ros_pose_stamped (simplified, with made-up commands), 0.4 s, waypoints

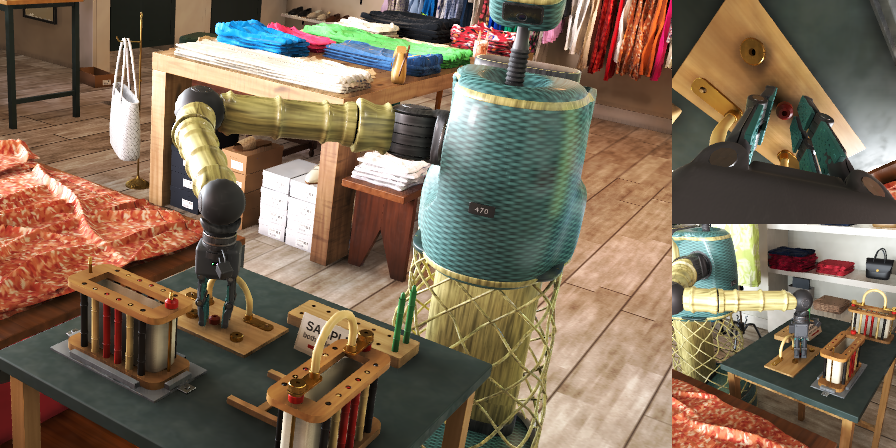R 734 -393 31, 0 0 -100, 34 -94 0, 31. Base. Camera 2037 277 801, -88 -30 -36, -36 93 10
pose: {position: {x: 0.7343, y: -0.3929, z: 0.0314}, orientation: {x: -0.985, y: -0.175, z: 0.000, w: 0.001}}
gripper: {position: 0.0306}
base: {forward: 0.0000, left: 0.0000, turn_left: 0.000}

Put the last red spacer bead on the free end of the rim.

pose: {position: {x: 0.7338, y: -0.3924, z: 0.0272}, orientation: {x: -0.985, y: -0.174, z: 0.000, w: 0.001}}
gripper: {position: 0.0000}
